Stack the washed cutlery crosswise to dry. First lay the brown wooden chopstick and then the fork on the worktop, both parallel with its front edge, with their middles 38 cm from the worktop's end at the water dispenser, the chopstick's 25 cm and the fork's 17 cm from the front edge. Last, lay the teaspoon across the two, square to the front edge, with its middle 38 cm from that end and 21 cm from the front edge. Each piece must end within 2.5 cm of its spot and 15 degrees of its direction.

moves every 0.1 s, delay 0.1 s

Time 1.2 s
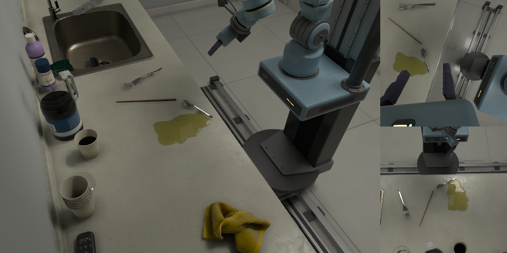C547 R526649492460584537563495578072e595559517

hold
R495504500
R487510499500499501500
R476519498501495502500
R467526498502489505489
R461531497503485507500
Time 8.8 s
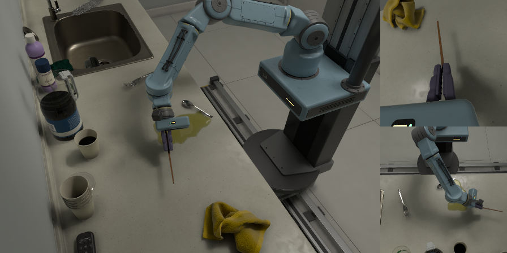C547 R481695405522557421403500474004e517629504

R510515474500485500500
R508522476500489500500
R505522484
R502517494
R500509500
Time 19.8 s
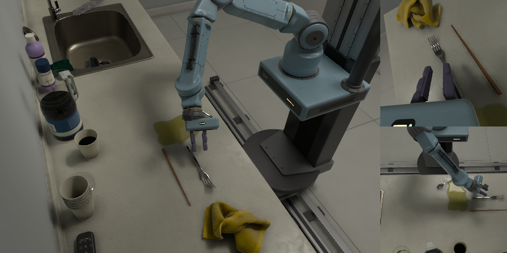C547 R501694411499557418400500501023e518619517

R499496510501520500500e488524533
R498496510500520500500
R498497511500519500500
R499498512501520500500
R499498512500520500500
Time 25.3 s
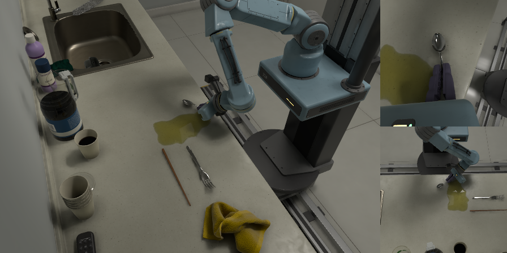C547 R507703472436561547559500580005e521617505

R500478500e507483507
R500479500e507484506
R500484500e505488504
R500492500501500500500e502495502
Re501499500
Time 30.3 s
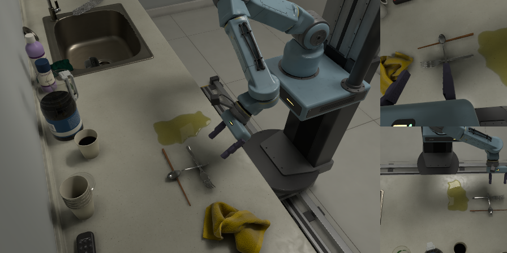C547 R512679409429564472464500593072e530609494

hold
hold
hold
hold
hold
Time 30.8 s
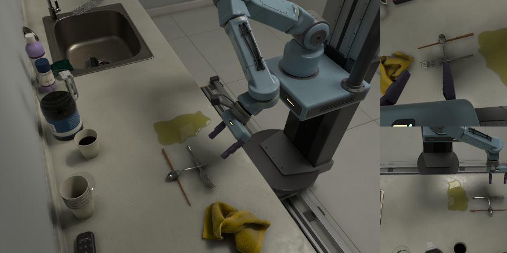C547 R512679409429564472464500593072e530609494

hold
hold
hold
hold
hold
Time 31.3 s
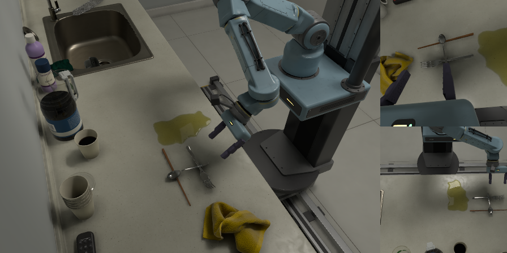C547 R512679409429564472464500593072e530609494

done
